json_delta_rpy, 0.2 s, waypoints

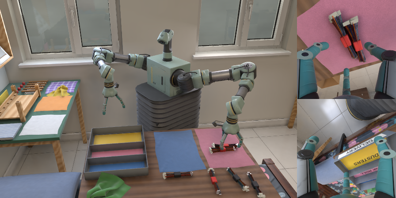R 450 -41 164, 0 0 -100, 0 100 0, 142, tips 0 -82 147, 71 41 147, -71 41 147. L 22 577 61, 0 0 -100, -40 -91 0, 99, tips 0 58 147, 50 -28 146, -50 -29 147. Base. Camera 1046 1284 973, -49 -73 -47, -82 57 -2

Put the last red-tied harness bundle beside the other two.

{"right": {"position": {"x": 0.1, "y": 0.0, "z": 0.0}, "rotation": {"roll": 0.1, "pitch": -0.1, "yaw": 0.0}}, "left": {"position": {"x": 10.5, "y": 6.1, "z": 3.6}, "rotation": {"roll": -0.1, "pitch": 0.1, "yaw": 4.0}, "grip": 0.56, "thumb": {"thumb_x": 0.0, "thumb_y": -12.0, "thumb_z": 0.0}, "index": {"index_x": -11.0, "index_y": 6.0, "index_z": 0.0}, "middle": {"middle_x": 10.0, "middle_y": 6.0, "middle_z": 0.0}}}
